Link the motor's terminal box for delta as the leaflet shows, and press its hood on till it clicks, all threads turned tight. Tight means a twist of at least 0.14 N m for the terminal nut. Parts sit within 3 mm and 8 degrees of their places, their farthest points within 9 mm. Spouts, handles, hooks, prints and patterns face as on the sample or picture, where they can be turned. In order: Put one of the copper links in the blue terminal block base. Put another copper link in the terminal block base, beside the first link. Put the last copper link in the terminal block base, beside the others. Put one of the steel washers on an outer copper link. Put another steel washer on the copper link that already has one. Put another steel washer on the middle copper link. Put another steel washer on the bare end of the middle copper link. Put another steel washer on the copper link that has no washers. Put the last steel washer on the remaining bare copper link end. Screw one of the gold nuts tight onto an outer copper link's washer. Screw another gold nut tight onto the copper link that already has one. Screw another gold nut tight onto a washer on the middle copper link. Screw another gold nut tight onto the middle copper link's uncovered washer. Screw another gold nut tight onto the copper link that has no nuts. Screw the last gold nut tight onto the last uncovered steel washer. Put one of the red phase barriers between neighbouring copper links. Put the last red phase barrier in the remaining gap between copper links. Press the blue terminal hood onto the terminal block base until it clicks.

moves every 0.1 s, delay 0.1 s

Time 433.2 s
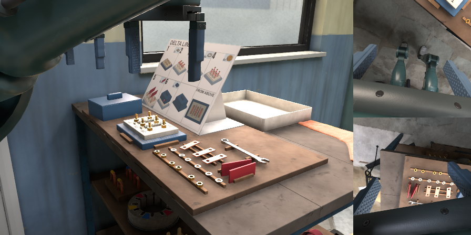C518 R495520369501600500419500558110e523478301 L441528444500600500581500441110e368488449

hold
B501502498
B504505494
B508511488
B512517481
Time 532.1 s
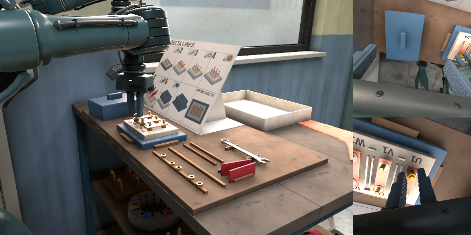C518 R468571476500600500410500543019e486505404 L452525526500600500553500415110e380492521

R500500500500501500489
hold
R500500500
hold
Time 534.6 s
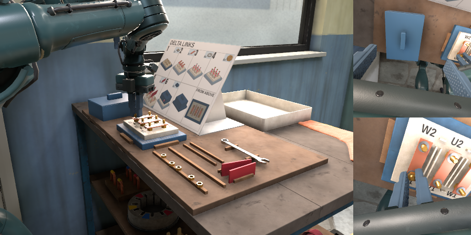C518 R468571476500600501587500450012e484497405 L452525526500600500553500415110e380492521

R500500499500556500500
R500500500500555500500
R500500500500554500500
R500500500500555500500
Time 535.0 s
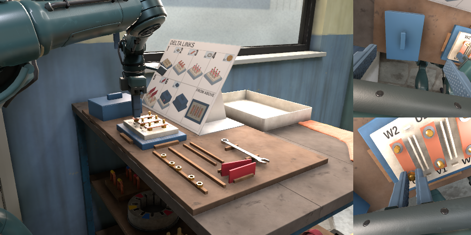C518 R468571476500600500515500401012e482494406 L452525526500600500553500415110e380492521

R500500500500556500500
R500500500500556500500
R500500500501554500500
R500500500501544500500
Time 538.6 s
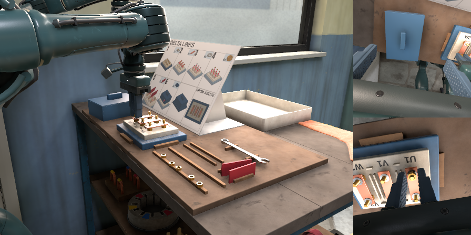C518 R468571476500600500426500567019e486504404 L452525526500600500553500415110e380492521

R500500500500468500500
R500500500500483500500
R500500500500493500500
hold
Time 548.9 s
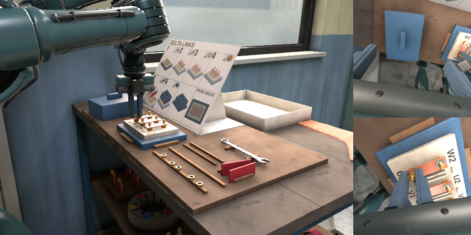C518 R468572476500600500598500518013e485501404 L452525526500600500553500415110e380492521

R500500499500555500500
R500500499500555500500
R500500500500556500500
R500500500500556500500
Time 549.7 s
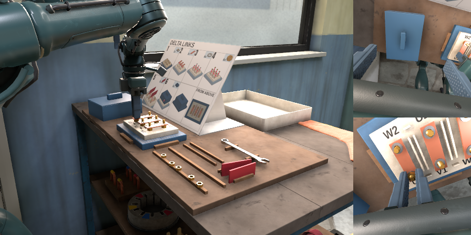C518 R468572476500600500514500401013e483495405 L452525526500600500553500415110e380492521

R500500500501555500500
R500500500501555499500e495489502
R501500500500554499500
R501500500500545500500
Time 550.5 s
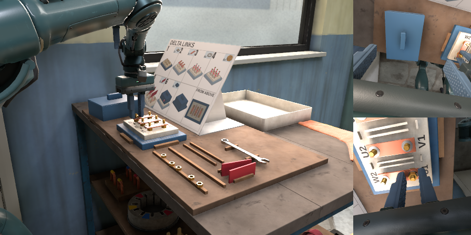C518 R468572476500600500418500442020e480491407 L452525526500600500553500415110e380492521

R500500500500498500500
R500500500500489500500
R500500500500477500500
R499500500500463500500
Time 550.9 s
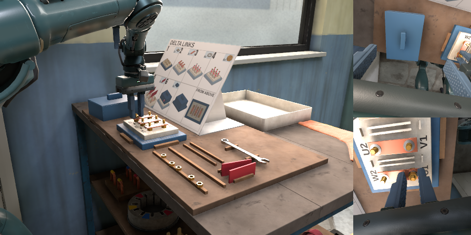C518 R468572476500600500425500434020e480491407 L452525526500600500553500415110e380492521

R499500500500452500500
R500500500500447500500
R500500500500447500500
R500500500500446500500
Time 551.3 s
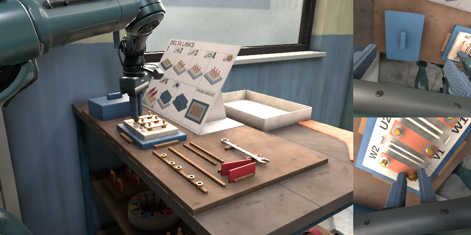C518 R468572476500600500494500400020e482494406 L452525526500600500553500415110e380492521

R500500500500446500500
R500501500500445500500
R500500500500446500500
R500500500500446500500
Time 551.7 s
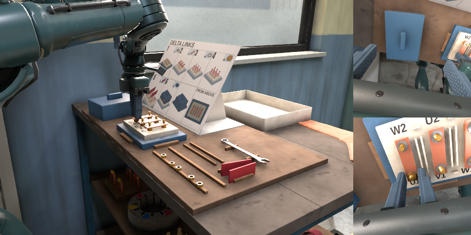C518 R468572476500600500566500424020e484497405 L452525526500600500553500415110e380492521

R500500500500446499500
R500500500500446499500
R500500500500446500500
R500500500499446500500
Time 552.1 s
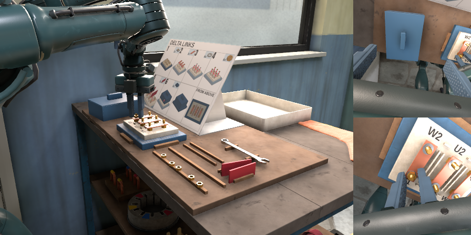C518 R468572476500600501600500493020e485500404 L452525526500600500553500415110e380492521

R500500500499447500500
R499500500500456500500
R500501500500469500500
R500500500500483500500
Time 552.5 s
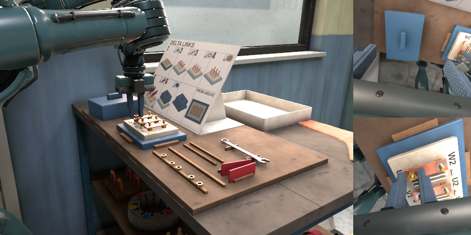C518 R468572476500600500585499553020e485502404 L452525526500600500553500415110e380492521

hold
hold
R500500500500500500480
hold
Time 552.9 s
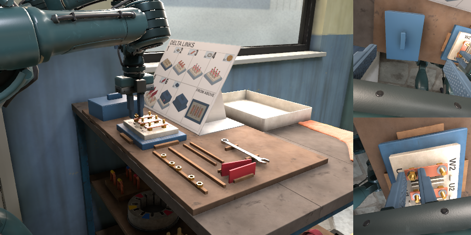C518 R468572476500600500582499558020e485502404 L452525526500600500553500415110e380492521

hold
hold
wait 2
R500500500500510500500
R500500500500521500500e498494501
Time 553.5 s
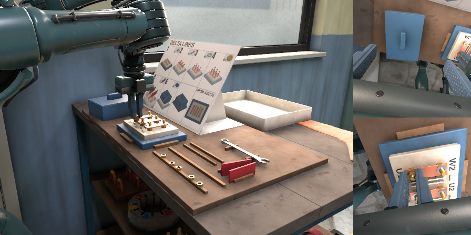C518 R468572476500600500582499557013e485502404 L452525526500600500553500415110e380492521

R500500500500530500500
R500500500500535500500
R500500500500538500500
R500500500500539500500
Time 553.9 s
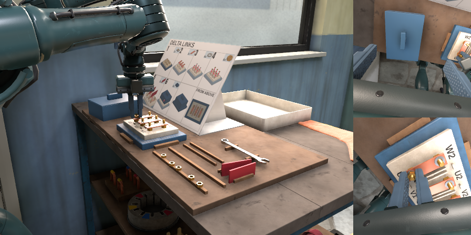C518 R468572476500600500599500515013e484499405 L452525526500600500553500415110e380492521

R500500500501539500500
R500500500501538500500
R500500500501531500500
R500500500500525500500
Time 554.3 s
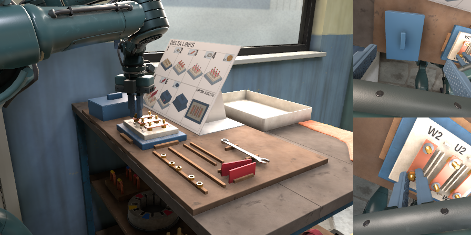C518 R468572476501600500592500461013e484498405 L452525526500600500553500415110e380492521

R500500500500522500500
R500500500500522500500
R501500500501521500500
R501500500501521500500
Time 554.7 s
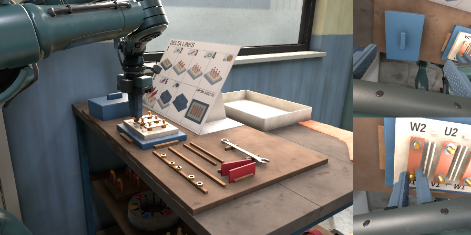C518 R468572476501600500574500433013e484497405 L452525526500600500553500415110e380492521

R501500500500521500500
R501500500501522500500
R501500500501521500500
R501500500501521500500
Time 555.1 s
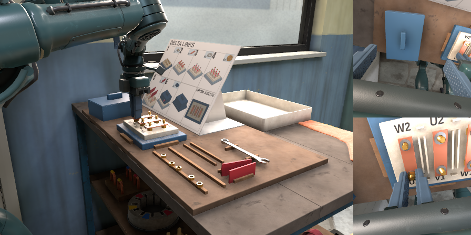C518 R468572476500600500550500414013e483496405 L452525526500600500553500415110e380492521

R501500500501522500500
R501500500500521500500
R501500500500516500500
R501500500500511500500
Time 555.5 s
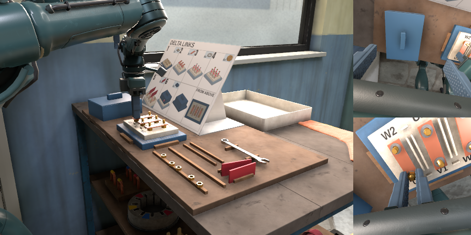C518 R468572476500600500523500403013e483496405 L452525526500600500553500415110e380492521

R501500500500509500500
R501500500500508500500
R500500500500497500500
hold
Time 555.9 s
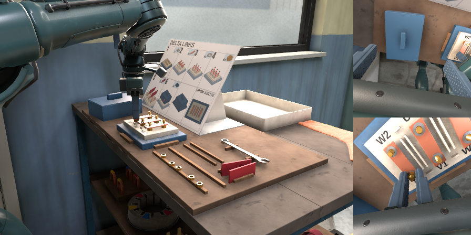C518 R468572476500600500513500401013e483495405 L452525526500600500553500415110e380492521

hold
hold
hold
R500500500500499500510
R500500500500500500507
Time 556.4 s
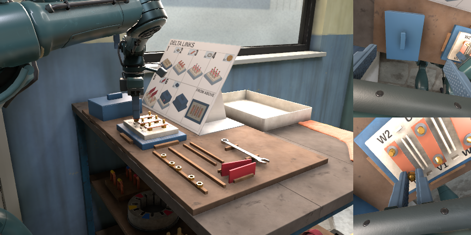C518 R468572476500600500517500402013e483496405 L452525526500600500553500415110e380492521

hold
hold
R500498500
R500493500500499500500
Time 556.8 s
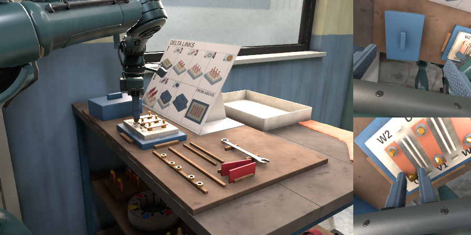C518 R468572476500600500517500402020e483495405 L452525526500600500553500415110e380492521

R501488497500498500503
R503484492500497500500
R508485483500495500500
R514491471500493500500
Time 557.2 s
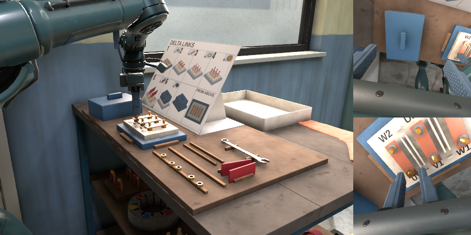C518 R468567474500600500520500402023e484493403 L452525526500600500553500415110e380492521

R519497460500491500500
R522502453499490500500
R523503451499489500500
R523504451499488501500
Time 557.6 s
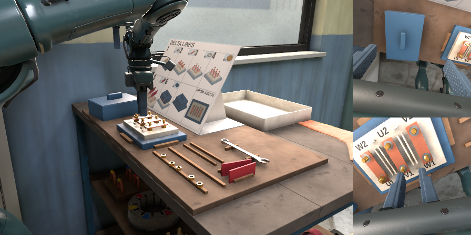C518 R477566457501600500534500406023e497487385 L452525526500600500553500415110e380492521

R523504450499489501500
R523505451499489500500
R521506455500490500500
R517509462500491500500
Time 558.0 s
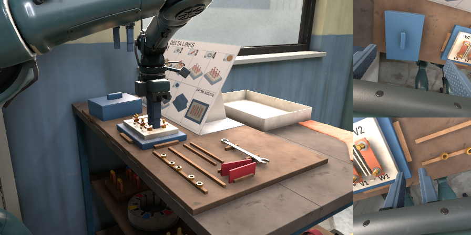C518 R487567436500600500549500413023e504487365 L452525526500600500553500415110e380492521

R513514471499493500500e505504475
R507519484499494500500e503506490
R503519494499495500500
R501515498500497500500
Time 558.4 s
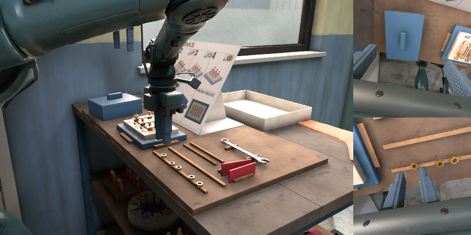C518 R492574426500600500558500418023e506490358 L452525526500600500553500415110e380492521

R500509500
hold
hold
R500500500
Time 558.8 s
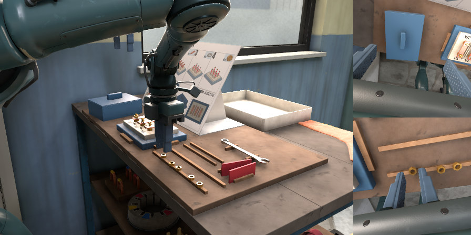C518 R492577426500600500559500419023e506491359 L452525526500600500553500415110e380492521

hold
R500502500
R500505499500499500500
R500508499
R499509499499499500500
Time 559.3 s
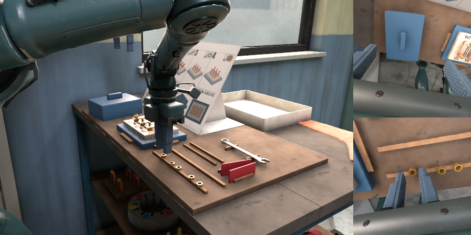C518 R492579426500600500560500420023e506492359 L452525526500600500553500415110e380492521

R499509500500499500500
R500507500500499500500
R501505500
hold
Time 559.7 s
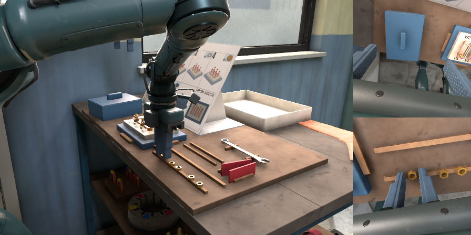C518 R492582426500600500561500420023e506494360 L452525526500600500553500415110e380492521

R500501500
R499500500500500500486
hold
R500500500
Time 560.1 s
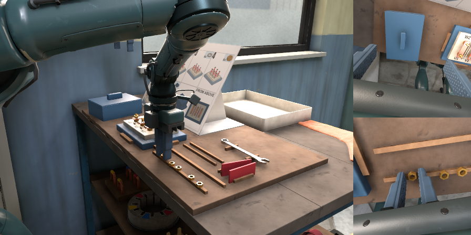C518 R492582426500600500561500420017e506494360 L452525526500600500553500415110e380492521

hold
hold
R500496500500500500497
R500491500500500500497
R500483500500496500497
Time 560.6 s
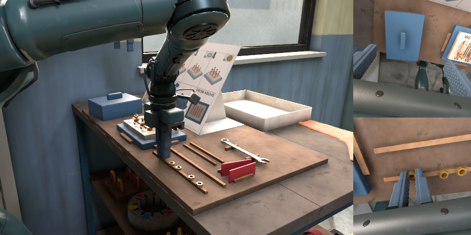C518 R492580426500600500561500420012e506493359 L452525526500600500553500415110e380492521

R500476501500491500505
R499470505500487500500
R497467512500483500500
R494473524500481500500
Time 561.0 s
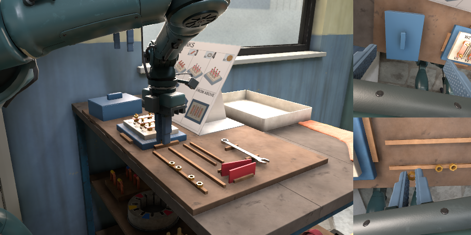C518 R491569428500600500574500433012e505488358 L452525526500600500553500415110e380492521

R492483534500481500500
R491492539500481500500e492500537
R491497541500480500500e490503540
R491499541500480500500e489506538
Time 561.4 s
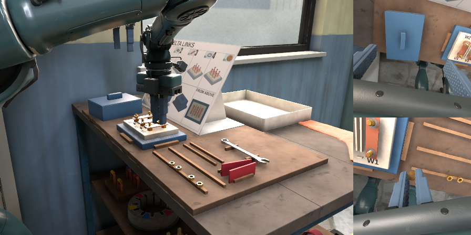C518 R488564441500600499588499453012e503487368 L452525526500600500553500415110e380492521

R490500542501480500500
R490500542501481500500
R490500542500481500500
R490501541500480500500
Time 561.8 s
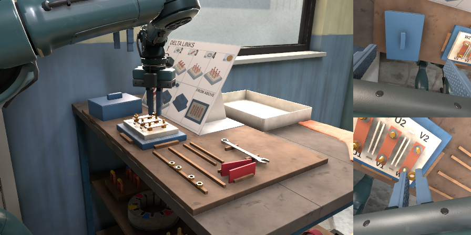C518 R484564458500600500598500480012e498491385 L452525526500600500553500415110e380492521

R490501541501480500500
R492501538501482499500
R492501535501484499500
R494503528500487500500
